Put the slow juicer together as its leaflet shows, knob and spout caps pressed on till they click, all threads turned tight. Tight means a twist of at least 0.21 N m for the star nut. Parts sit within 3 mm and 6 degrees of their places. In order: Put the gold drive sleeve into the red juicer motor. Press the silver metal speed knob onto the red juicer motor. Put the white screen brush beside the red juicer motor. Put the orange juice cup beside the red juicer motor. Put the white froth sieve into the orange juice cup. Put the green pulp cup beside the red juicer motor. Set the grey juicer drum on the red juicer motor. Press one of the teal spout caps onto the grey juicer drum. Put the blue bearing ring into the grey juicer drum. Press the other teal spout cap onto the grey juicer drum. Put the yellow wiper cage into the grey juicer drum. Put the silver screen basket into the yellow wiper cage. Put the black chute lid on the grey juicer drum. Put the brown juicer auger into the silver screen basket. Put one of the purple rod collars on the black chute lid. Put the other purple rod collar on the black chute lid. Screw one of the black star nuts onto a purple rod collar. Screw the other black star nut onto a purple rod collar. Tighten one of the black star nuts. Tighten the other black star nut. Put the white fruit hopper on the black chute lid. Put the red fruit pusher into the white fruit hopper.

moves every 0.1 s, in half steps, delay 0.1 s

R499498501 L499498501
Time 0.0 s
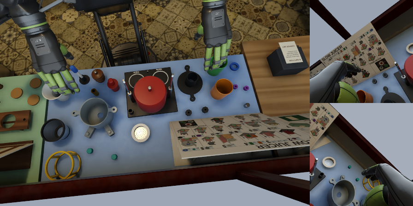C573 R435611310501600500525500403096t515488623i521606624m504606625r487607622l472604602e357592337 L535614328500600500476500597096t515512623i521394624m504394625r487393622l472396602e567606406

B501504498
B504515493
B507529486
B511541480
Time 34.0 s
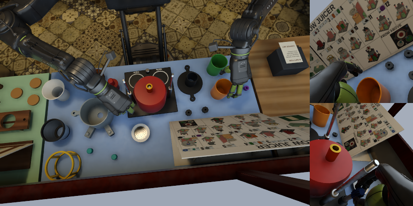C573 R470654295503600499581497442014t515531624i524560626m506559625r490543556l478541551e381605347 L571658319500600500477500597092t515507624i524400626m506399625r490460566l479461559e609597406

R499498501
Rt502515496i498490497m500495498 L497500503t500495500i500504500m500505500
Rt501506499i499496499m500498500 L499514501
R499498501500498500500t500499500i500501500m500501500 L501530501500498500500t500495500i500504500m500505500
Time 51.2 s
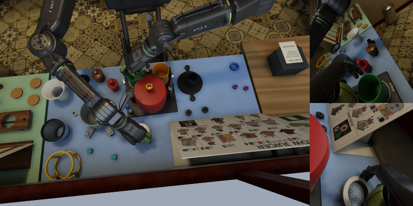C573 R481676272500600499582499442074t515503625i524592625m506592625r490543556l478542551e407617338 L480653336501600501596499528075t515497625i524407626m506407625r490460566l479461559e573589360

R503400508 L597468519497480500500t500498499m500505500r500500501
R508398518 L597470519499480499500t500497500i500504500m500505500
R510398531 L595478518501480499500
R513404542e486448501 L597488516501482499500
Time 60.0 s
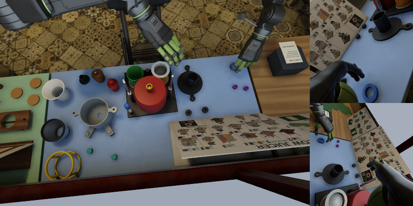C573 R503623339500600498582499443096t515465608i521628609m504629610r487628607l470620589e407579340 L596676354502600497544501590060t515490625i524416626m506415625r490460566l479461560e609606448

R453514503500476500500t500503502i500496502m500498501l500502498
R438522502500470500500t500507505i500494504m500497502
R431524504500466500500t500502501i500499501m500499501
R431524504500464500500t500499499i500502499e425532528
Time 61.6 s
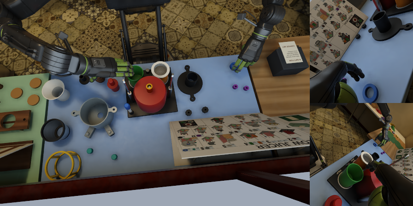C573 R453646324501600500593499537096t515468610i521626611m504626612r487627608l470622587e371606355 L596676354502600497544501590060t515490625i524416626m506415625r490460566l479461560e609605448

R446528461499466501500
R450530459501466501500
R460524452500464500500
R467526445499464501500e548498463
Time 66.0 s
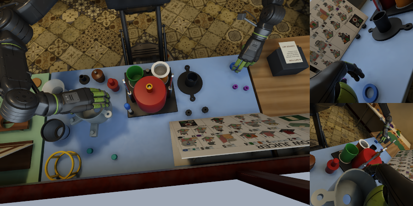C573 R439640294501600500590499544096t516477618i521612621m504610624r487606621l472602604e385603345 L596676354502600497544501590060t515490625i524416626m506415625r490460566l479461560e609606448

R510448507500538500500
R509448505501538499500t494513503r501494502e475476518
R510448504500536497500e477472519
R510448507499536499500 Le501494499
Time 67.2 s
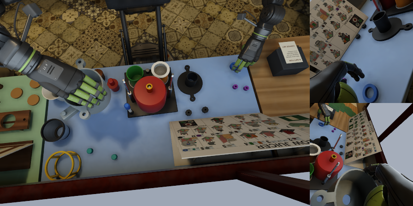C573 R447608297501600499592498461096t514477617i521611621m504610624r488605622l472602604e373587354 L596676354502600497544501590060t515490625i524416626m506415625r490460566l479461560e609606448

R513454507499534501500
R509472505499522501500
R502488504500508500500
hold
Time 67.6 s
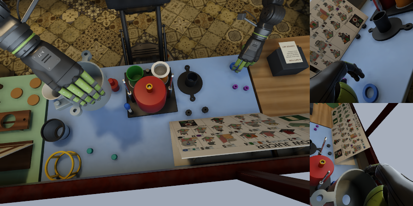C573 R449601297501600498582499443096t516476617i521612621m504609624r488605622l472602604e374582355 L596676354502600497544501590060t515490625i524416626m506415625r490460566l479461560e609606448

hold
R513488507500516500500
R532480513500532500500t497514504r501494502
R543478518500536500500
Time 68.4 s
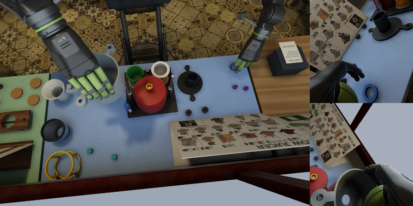C573 R461597301500600498557499418096t516476617i521612621m504609624r488605622l472602604e380574353 L596676354502600497544501590060t515490625i524416626m506415625r490460566l479461560e609606448

R545484517500538500500
R543484518500538500500
R543484518500538500500
R545486517500538500500
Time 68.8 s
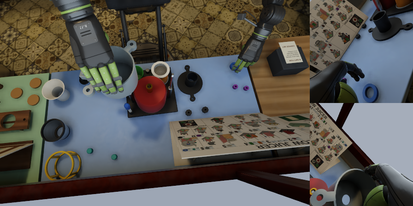C573 R472594305500600498531498405096t516476617i521612621m504609624r488605622l472602604e390566352 L596676354502600497544501590060t515490625i524416626m506415625r490460566l479461560e609606448

R545486517500538500500
R542488517500536500500
R539496517500536500500e565468500
R533512514500538500500e562476500
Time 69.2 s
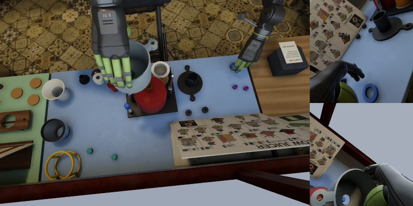C573 R482593308500600498504498400096t516476617i521612621m504609624r488605622l472602604e404558350 L596676354502600497544501590060t515490625i524416626m506415625r490460566l479461560e609606448

R529524513500538500500e561488496
R526534510500538500500e561496493
R524538509500536500500e558502494
R522544509500532500500e555508491
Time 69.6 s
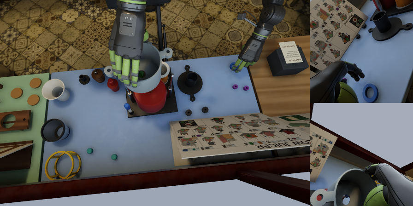C573 R488599310499600498475498403096t516476617i521612621m504609624r488605622l472602604e417555349 L596676354502600497544501590060t515490625i524416626m506415625r490460566l479461560e609606448

R519552509500530500500e548514490
R510566507500520500500e533522485
R503576506500508500500e519530482
R500558503e508526486
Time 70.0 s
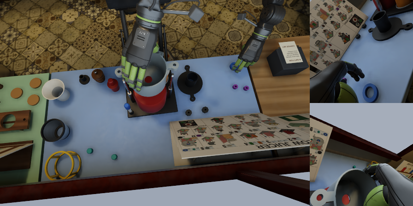C573 R492613312499600499458498409096t516476617i521612621m504609624r488605622l472602604e426558347 L597676354502600497544501590060t515490625i524416626m506415625r490460566l479461560e609605448

R497536503e505516491
R497514503
hold
R499496501500502500500
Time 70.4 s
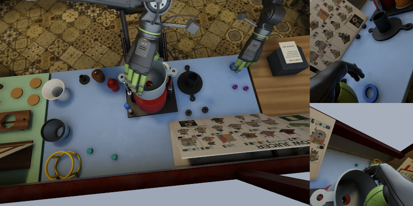C573 R492621312499600498458498409096t516476617i521612621m504609624r488605622l472602604e427562345 L596676354502600497544501590060t515490625i524416626m506415625r490460566l479461560e609606448

hold
hold
hold
R496500502
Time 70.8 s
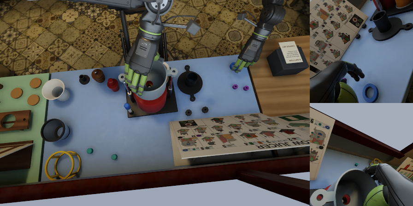C573 R493621312499600498457498410096t516476617i521612621m504609624r488605622l472602604e427562345 L596676354502600497544501590060t515490625i524416626m506415625r490460566l479461560e609606448

R494504503499498499500
R496508502
R496506502
R497506503
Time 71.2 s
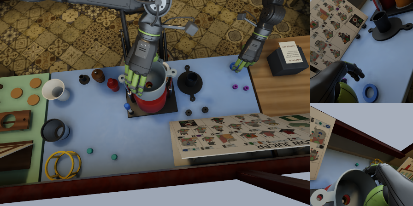C573 R492622311499600497458497410096t516476617i521612621m504609624r488605622l472602604e426563344 L596676354502600497544501590060t515490625i524416626m506415625r490460566l479461560e609606448

R497508503
R499506501
hold
hold
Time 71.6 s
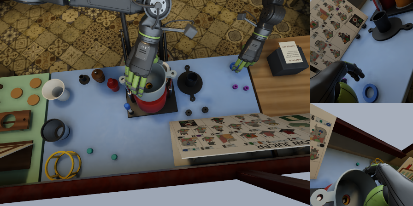C573 R492624311499600497458497409096t516476617i521612621m504609624r488605622l472602604e427564344 L596676354502600497544501590060t515490625i524416626m506415625r490460566l479461560e609606448

R497496503
hold
hold
hold
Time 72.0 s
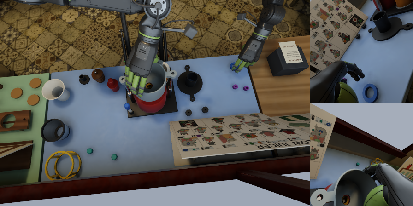C573 R492624312499600497458497409096t516476617i521612621m504609624r488605622l472602604e427564344 L596676354502600497544501590060t515490625i524416626m506415625r490460566l479461560e609606448

hold
R497494503
hold
hold
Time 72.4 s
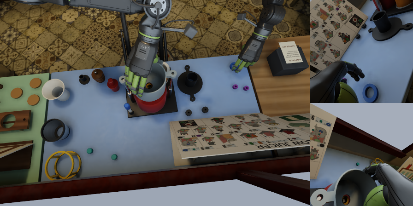C573 R492624312499600497458497409096t516476617i521612621m504609624r488605622l472602604e427564344 L596676354502600497544501590060t515490625i524416626m506415625r490460566l479461560e609606448

hold
R499504501
R499512501
R497524503
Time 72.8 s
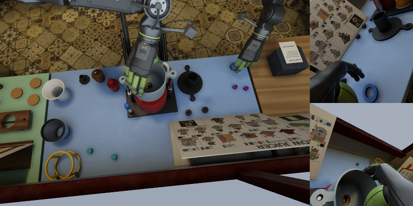C573 R492625312499600498458498409096t516476617i521612621m504609624r488605622l472602604e427564343 L596676354502600497544501590060t515490625i524416626m506415625r490460566l479461560e609606448

R496532502
R497534500
R499530501t495514504i499478506r502496501
R497518503
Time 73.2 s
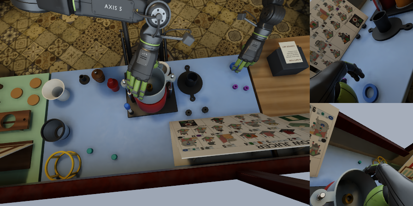C573 R492633312499600498458498409096t516476617i521612621m504609624r488605622l472602604e427568342 L596676354502600497544501590060t515490625i524416626m506415625r490460566l479461560e609606448

R497510503
hold
hold
hold
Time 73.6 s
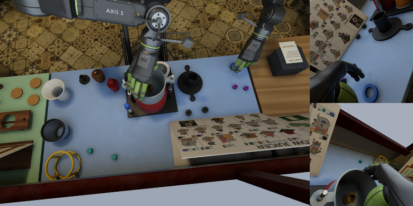C573 R492635312500600498458498409096t515476617i522611621m505609624r488605622l472602604e427570341 L596676354502600497544501590060t515490625i524416626m506415625r490460566l479461560e609606448

R499500501t497513505i498483505m500490502r501497501
Rt498504502i499495502m500497501r500499500
Rt500499499i500501499m500501499r500501499l500501500
Rt500498498i500503498m500503498r500503498l500502499
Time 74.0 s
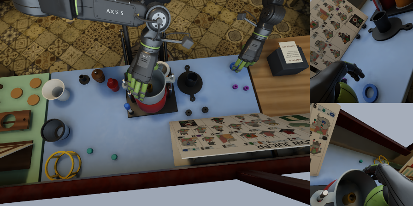C573 R492635312500600498458498409096t515475617i522612621m504610624r488605622l472602603e427570341 L596676354502600497544501590060t515490625i524416626m506415625r490460566l479461560e609606448

R497492503499500501500t500496497i500504497m500505497r500505497l500504497e506490505
R497480503t499491492i500512490m500511491r500519488l500516488
R499468501t499493494i500510492m500512491r500515490
R497464500t500498498i499506495m500508493r500511492
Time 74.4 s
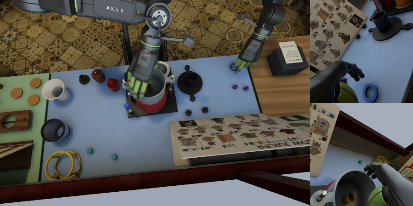C573 R492633312499600497458497409096t515470613i522620615m504618618r488617615l472610598e428568342 L596676354502600497544501590060t515490625i524416626m506415625r490460566l479461560e609606448

R496470502t500501501m500503498l499505495
R497478503t501503502l499503497
R499486501i500499501r499501500
hold
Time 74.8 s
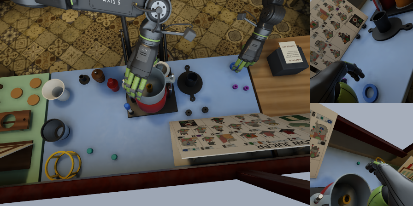C573 R492627312499600497458497409096t515470612i521623612m504623614r488623610l472618592e427566343 L596676354502600497544501590060t515490625i524416626m506415625r490460566l479461560e609606448

hold
hold
Rt500501501i500499501
Rt500504503i501496504m500498502r500491504l500499501
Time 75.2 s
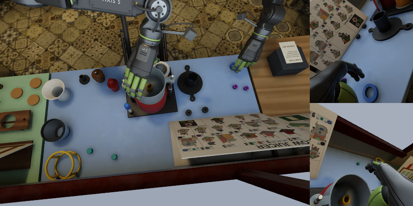C573 R492627312499600497458497409096t515470612i521623613m504623614r487624610l471619590e427565343 L596676354502600497544501590060t515490625i524416626m506415625r490460566l479461560e609606448

Rt502509507i502489509m501492506r500459506l501481512
Rt501514508i502486509m502487509r502424482l505441511
Rt500514508i502486508m502486509r502428459l507423483
Rt501510505i501491504m501490506r506458452l506442460
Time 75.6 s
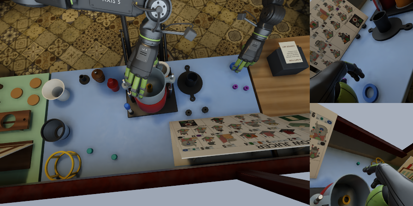C573 R492627312499600497458497409096t516480620i523611622m506614621r484563608l470581606e427565343 L596676354502600497544501590060t515490625i524416626m506415625r490460566l479461560e609606448

Rt500505502r503490472l507474461
Rt499502501r500499489
Rm500499500r500500496l502500494
R494492495500498500500t499514501i500488501m500488499l501501495
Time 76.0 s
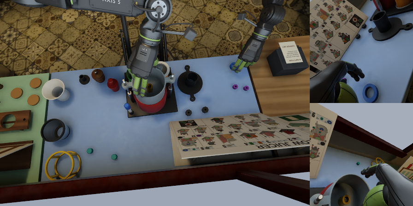C573 R492627312499600497458497409096t516488623i524606624m506607626r490540568l479538564e427565343 L596676354502600497544501590060t515490625i524416626m506415625r490460566l479461560e609606448

R487482482500496500500t499511501m500488500l500501496
R475468463500492500500t500514501i500487501m500488500
R463454446500490500500t500512500i500489500m500488500
R456452435501488499500t500512500i500489500m500488500e459490506
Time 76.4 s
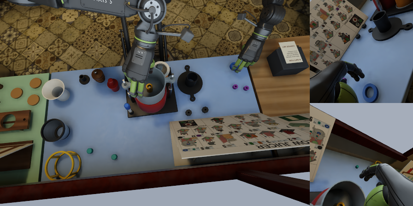C573 R489622306499600498462497408077t515502625i524592626m506594625r490540566l479539560e424565343 L596676354502600497544501590060t515490625i524416626m506415625r490460566l479461560e609606448

R455466431501486499500t500512500i500490500m500488500e462498503
R455492428499486499500t500511500i500489500m500488500e463514496
R453526427499486499500t500501500i500499500m500499500e467530489
R453544427500486500500t500507499i500497499m500497499r500500498l500500499
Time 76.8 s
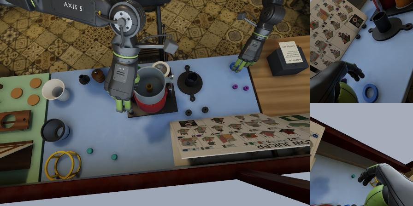C573 R480618290499600498471498404048t515516625i524579626m506579625r490540566l479539560e415565344 L596676354502600497544501590060t515490625i524416626m506415625r490460566l479461560e609606448

R453550427500486500500t500502500i500496500m500496500r500500499l501500500
R453552427499486499500i500495500m500495500
R452554428499486499500t500501500i500496500m500496500r500500501l500500501
R455556431500486500500t500507499i500497499r499500500l500500499
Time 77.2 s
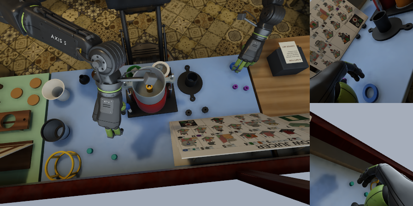C573 R470629273500600499482499402042t515518624i524575626m506575625r490540565l479539559e409574341 L596676354502600497544501590060t515490625i524416626m506415625r490460566l479461560e609606448

R459562435500486500500t499500500i500499500m501500500l500499500e497542489
R462570443499486499500t500506499i500497499m500497499r500500499l500500499
R469578455499486499500t500498500i500501500m500499500r500500501l500500501
R473586459499488499500i500501500
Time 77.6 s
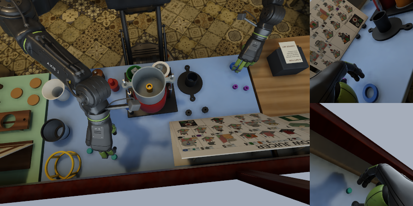C573 R461644260500600500492499400036t515522624i524572625m507573625r490540565l479539559e407584338 L596676354502600497544501590060t515490625i524416626m506415625r490460566l479461560e609606448

R476588461499488499500t500497501m500501501r500500501
R477588463499486499500e517556491
R477588463499486499500
R480574468499488499500
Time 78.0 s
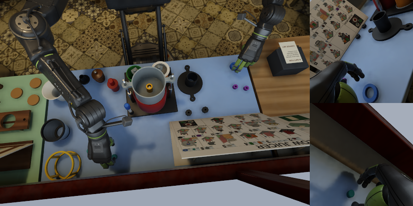C573 R456663251500600500502500400039t515520625i524574625m506574625r490540566l478539560e409597336 L596676354502600497544501590060t515490625i524416626m506415625r490460566l479461560e609606448

R485556478500492500500
R491532486499496499500
R496512496497498500500
hold
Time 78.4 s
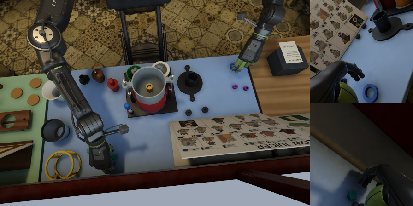C573 R453674246500600500508500400039t515520625i524574625m506574625r490540566l479539560e413607335 L596676354502600497544501590060t515490625i524416626m506415625r490460566l479461560e609606448

R500496503500500500500
R499498501
hold
hold
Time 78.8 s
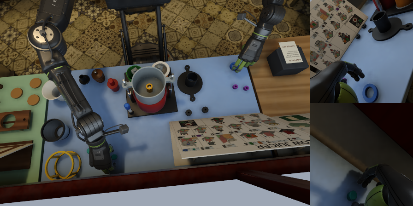C573 R453674246500600499508500400039t515520625i524574625m506574625r490540566l479539560e413607335 L596676354502600497544501590060t515490625i524416626m506415625r490460566l479461560e609606448

hold
hold
R500496503
hold
